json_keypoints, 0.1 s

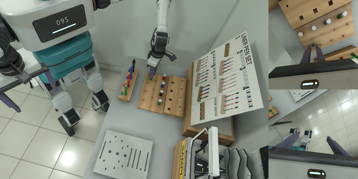R 297 -224 261, 0 0 -100, 0 -100 0, 128. L 385 335 51, 0 0 -100, 35 -94 0, 22. Base. Camera 747 -195 817, -38 41 -83, 66 75 7
{"right": {"points": [297.4, -224.5, 381.2, 297.5, -150.4, 261.3, 297.4, -298.4, 261.1]}, "left": {"points": [384.5, 335.2, 171.1, 392.1, 315.7, 51.1, 377.7, 354.7, 51.1]}, "base": [0.0, 0.0, 0.000]}

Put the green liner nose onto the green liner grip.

{"right": {"points": [297.4, -224.5, 381.5, 297.4, -150.5, 261.5, 297.4, -298.5, 261.5]}, "left": {"points": [384.0, 335.0, 171.7, 391.7, 315.5, 51.7, 377.4, 354.6, 51.7]}}
